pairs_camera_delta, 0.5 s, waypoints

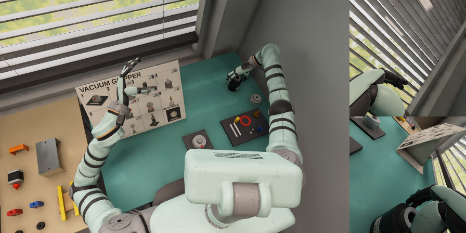R 319 -187 1093, -4 44 90, -99 8 -9, 71, tips 13 -3 105, 17 81 105, 3 82 105. L -87 -126 634, 86 -48 15, 50 87 -5, 81, tips 13 10 103, 18 -89 104, 3 -89 105. Base. Camera 953, 4 -44 -90

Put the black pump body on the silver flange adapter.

R: position x=+1 y=+1 z=+1 rotation rx=+0.2 ry=+0.1 rz=+0.0 grip=+1 thumb thumb_x=+0 thumb_y=+0 thumb_z=+0 index index_x=+0 index_y=+0 index_z=+0 | L: position x=+0 y=+0 z=+0 rotation rx=+0.1 ry=+0.1 rz=+0.0 | base forward=+0 left=+0 turn_left=+0.0
